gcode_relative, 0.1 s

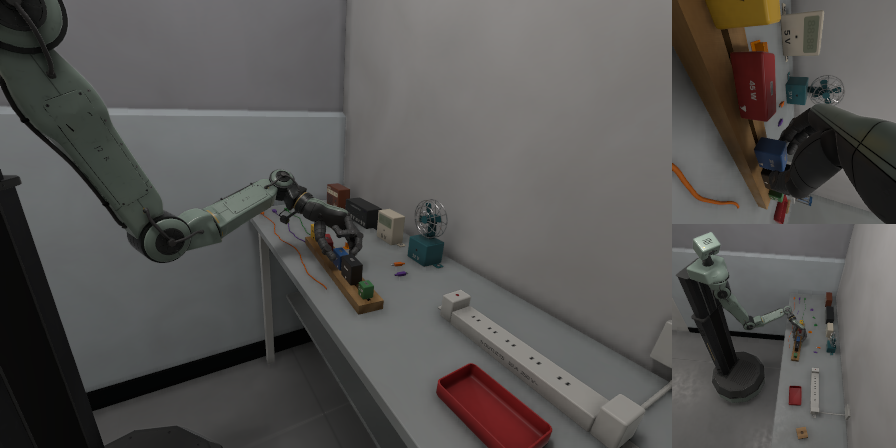R 599 185 907, 19 -77 -62, 97 24 0, 40, tips 20 28 148, 31 87 150, 8 87 149, -13 48 80. Base. Camera 458 -574 1287, 15 92 -36, 99 -15 3

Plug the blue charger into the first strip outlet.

G91 G1 X-0.1 Y-0.1 Z-2.8 A0.0 B0.0 C0.0 S35.0
M100 (thumb) 0.0 -2.5 1.4
M100 (index) 0.4 0.4 1.1
M100 (middle) 0.0 0.0 1.1
M100 (ring) 0.0 0.0 1.1
